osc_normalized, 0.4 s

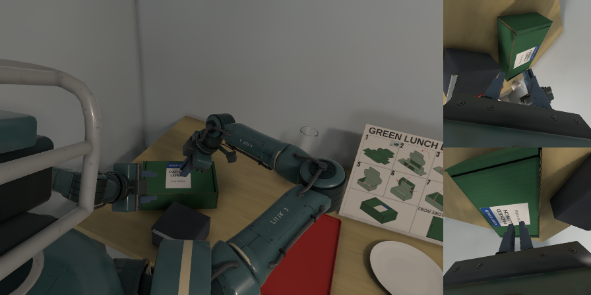R 521 -177 121, 15 43 -89, -97 -10 -21, 11. L 415 -100 151, 67 -45 -59, 68 6 73, 50. Base. Camera -162 -225 719, 80 -6 -59, -1 -100 9

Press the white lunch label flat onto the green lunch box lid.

[-0.035, -0.518, 0.339, 0.003, -0.002, -0.001, 0.09, 0.000, 0.000, 0.000, 0.000, 0.000, 0.000, 0.09, 0.000, 0.000, 0.000]
